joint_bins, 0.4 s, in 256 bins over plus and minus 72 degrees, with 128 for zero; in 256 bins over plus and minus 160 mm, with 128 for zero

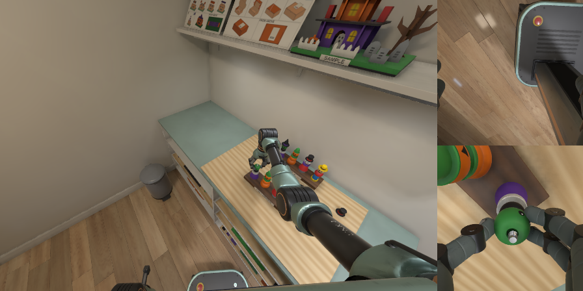R joints 41 2 53 2 -94 -88, 621 -254 935, 0 0 -100, 5 100 0, 26, tips 0 -22 145, 12 21 146, -12 22 147. L joints -52 4 121 2 -70 92, 125 250 806, 0 0 -100, -1 -100 0, 126, tips 0 75 145, 12 -74 147, -12 -74 147. Torso joints 850. Base. Camera 133 -4 1614, 70 -4 -71, -5 -100 0

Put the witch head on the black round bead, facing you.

128 128 128 128 128 128 60 128 117 131 128 137 130 128 138 131 128 128 128 128 128 128 255 128 128 128 128 128 128 128 128 128 128 128 128 128
